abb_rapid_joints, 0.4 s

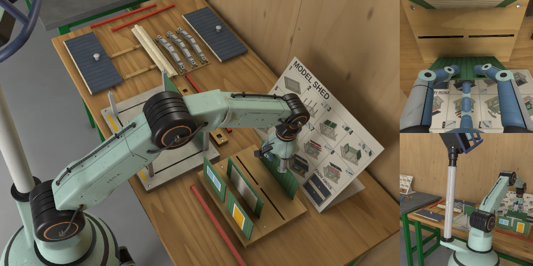R joints 8 42 66 2 63 -69, 617 -85 118, 4 1 -100, 50 87 2, 34, tips 0 -25 147, 22 13 147, -21 13 147. Torso joints 285. Base. Camera 60 -569 1218, 29 51 -81, 87 -49 0
MoveAbsJ [8.0,41.8,66.2,1.9,62.6,-68.7], vmax, fine, tool0;
g_MoveTo 33.9;
Set_thumb [0.0,-24.8,146.8];
Set_index [21.8,12.5,146.5];
Set_middle [-21.4,12.7,146.8];
Set_torso [284.7];
Set_base [0.0,0.0,0.0];

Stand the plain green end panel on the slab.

MoveAbsJ [7.9,43.3,67.3,1.9,59.9,-68.6], vmax, fine, tool0;
g_MoveTo 34.1;
Set_thumb [0.0,-25.0,146.8];
Set_index [21.9,12.6,146.5];
Set_middle [-21.4,12.2,147.1];
Set_base [0.0,0.2,0.0];
